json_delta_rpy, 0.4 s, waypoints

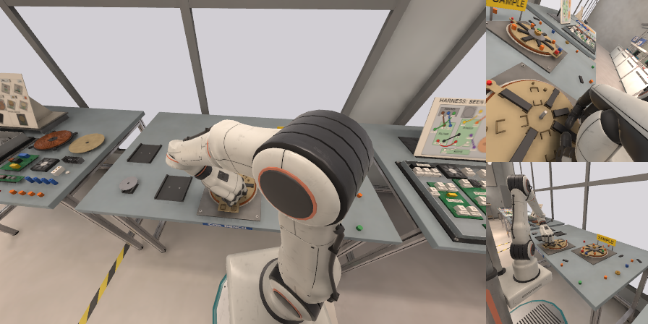R 385 146 24, 0 -1 -100, -27 -96 0, 1, tips 24 50 154, 26 80 157, 9 64 89, -14 61 79, -31 59 72. Base. Head -8 47. Camera 20 146 631, 68 -10 -73, -14 -99 0

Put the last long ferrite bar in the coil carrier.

{"arm": {"position": {"x": 0.3, "y": 0.3, "z": 5.1}, "rotation": {"roll": 0.6, "pitch": -0.1, "yaw": -0.5}, "grip": 0.03, "thumb": {"thumb_x": 0.0, "thumb_y": -2.8, "thumb_z": 0.0}, "index": {"index_x": -0.1, "index_y": 2.7, "index_z": 0.1}, "middle": {"middle_x": 0.0, "middle_y": -0.6, "middle_z": 0.3}, "ring": {"ring_x": -0.2, "ring_y": 0.4, "ring_z": -0.3}, "little": {"little_x": 0.7, "little_y": -0.3, "little_z": 0.5}}, "base": {"forward": -0.2, "left": 0.2, "turn_left": 0.0}, "head": {"pan": 0.1, "tilt": 0.1}}
